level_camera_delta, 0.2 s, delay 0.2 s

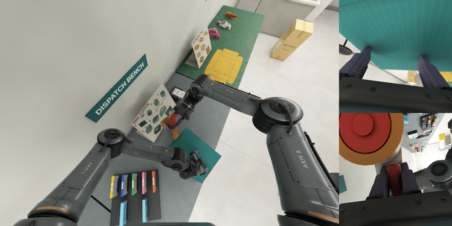R 13 580 205, -61 41 -68, 74 -1 -67, 26. L 191 752 43, 51 83 23, -43 1 90, 94. Base. Head 0 64. Camera 1003, 0 90 44, 100 0 0

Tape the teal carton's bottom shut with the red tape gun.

R509488491500500501474 L496506502500500501501 B500500500
